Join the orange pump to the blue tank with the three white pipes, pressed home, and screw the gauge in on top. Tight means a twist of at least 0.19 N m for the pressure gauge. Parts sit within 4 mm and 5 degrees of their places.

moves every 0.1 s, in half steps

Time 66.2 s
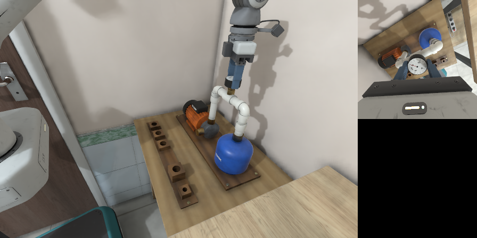C535 R543554372500600500487500401049e457475343

R502500499500628500500
R502500499502630499500
R502500499502630499500
R502500499502630499500
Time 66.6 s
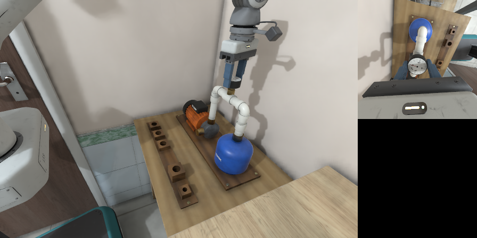C535 R543554372500600500415500447049e457475344

R502500499502630499500
R502500499501630497500
R502500499501630497500
R502500499501628497500
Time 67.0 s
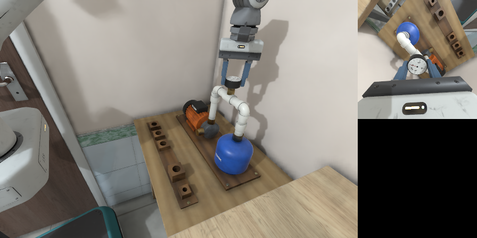C535 R543554372499600500403500523049e457475344

R502500499501628497500
R500500500501602497500
R500500500501556497500
hold
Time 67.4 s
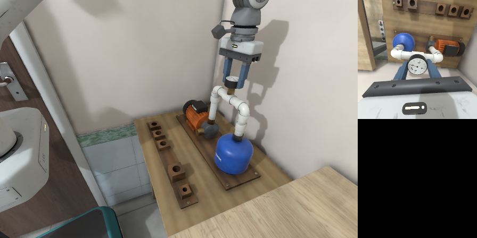C535 R543554372500600500448500585049e457475343

R500500500499502498500
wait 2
R500500500499498498510
R500500500499488498508
R500500500499452498500
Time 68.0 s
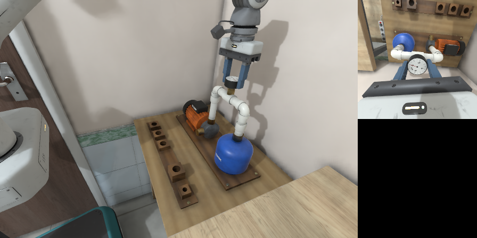C535 R543554372500600500446500584054e457475343

R500500500497414499500
R499498498497390499500
R500498500498386501500
R499498498498386501500
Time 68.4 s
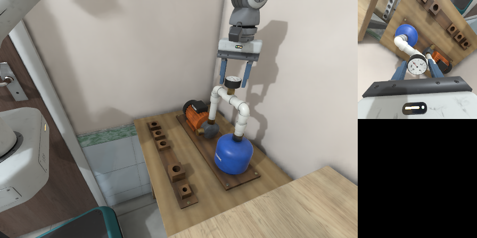C535 R543554372501600500405501532057e457475344

R500500500498386501500
R500500500500384500500
R500500500500384500500
R499500498498384501500
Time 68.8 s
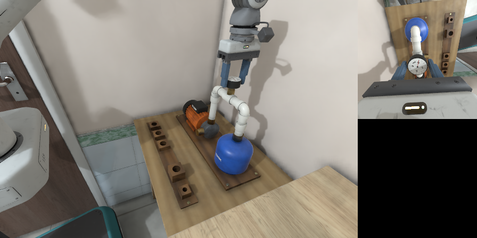C535 R544554372501600500411501455057e457475343

R500498500498386501500
R500498500498386501500
R500500500498392501500
R499500498500428500500
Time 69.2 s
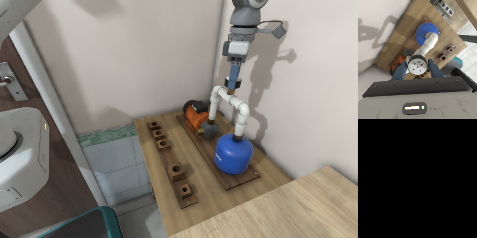C535 R544554372500600500460500409057e457475344

R500500500500470500500
hold
hold
R498500501500502500487
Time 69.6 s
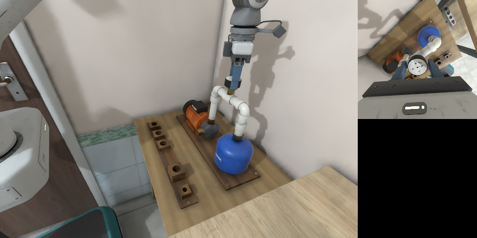C535 R544554372500600500481500402057e457475343

R498498501500504500500
R500498500500506500500
R500500500500514500500
R500500500500548500500
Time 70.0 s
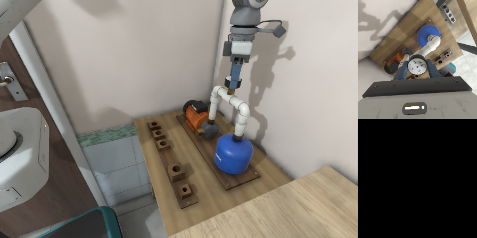C535 R544554372500600500476500403049e457475344

R500500500500586500500
R500500500502608499494
R500500500502614499500
R500500500502614499500
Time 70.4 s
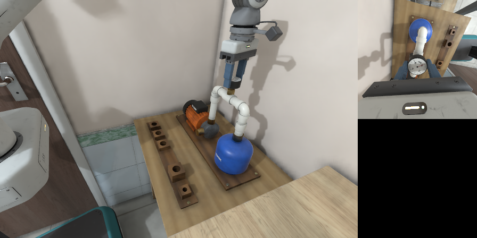C535 R543554372500600499416500446048e457475344

R500500500502614499500
R500500500504614498500
R500500500504614498500
R500500500503614497500
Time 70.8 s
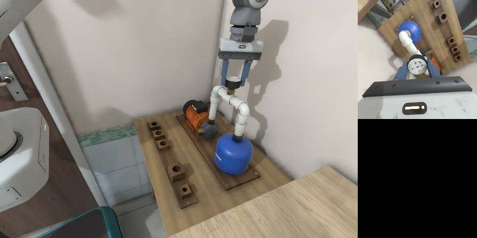C535 R543554372500600500402500522048e457475344

R500500500501614497500
R502500499501616497500
R502500499501608497500
R502500499501572497500
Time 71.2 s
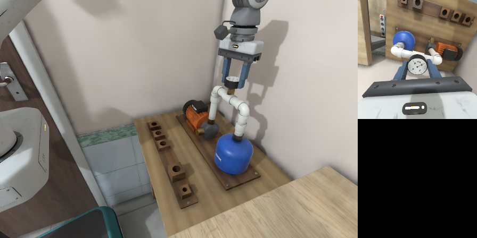C535 R543554372500600500441500581050e457475343

R502500499499536498500
hold
hold
hold
R500500500500504500518
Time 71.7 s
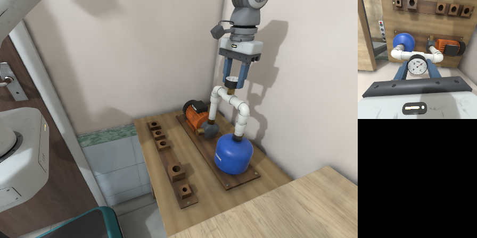C535 R543554372500600500447500585048e457475343

hold
hold
hold
hold
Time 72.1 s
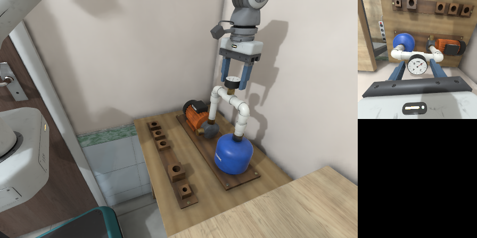C535 R543554372500600500448500586066e457475343

R500500500
hold
hold
R499478498500500500524
R495454498499498498500
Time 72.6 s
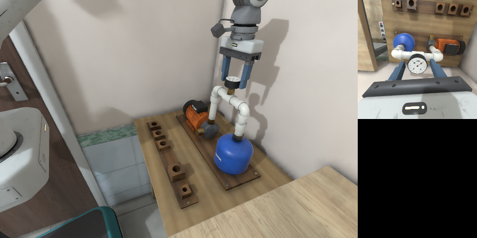C535 R544552372500600500449500586068e457475343

R475434491501492493500
R450432485504486485500
R424442474506478478500
R405458467506472473500
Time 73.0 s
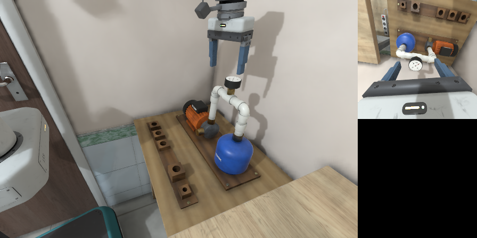C535 R533540368512599503439505579090e443460339

R403472468506470473500
R411476471504474474500
R431484477503482481500
R452490484499488487500
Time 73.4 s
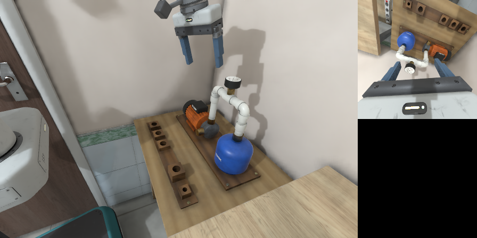C535 R516535363527596509429513569090e420444331

R477496492499494494500
hold
R500500500
hold
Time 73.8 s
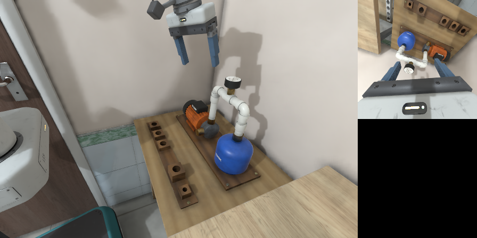C535 R515535362529595509428515568090e416442330

hold
hold
hold
hold
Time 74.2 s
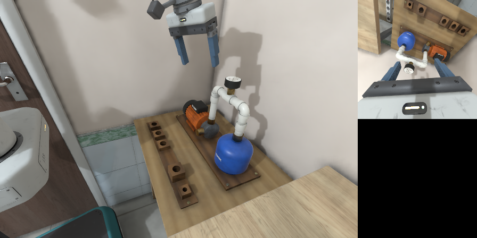C535 R515535362529595509428515568090e416442330

hold
hold
hold
hold
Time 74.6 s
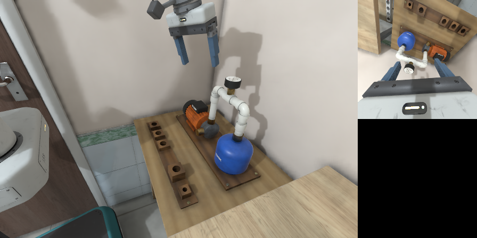C535 R515535362529595509428515568090e416442330

done
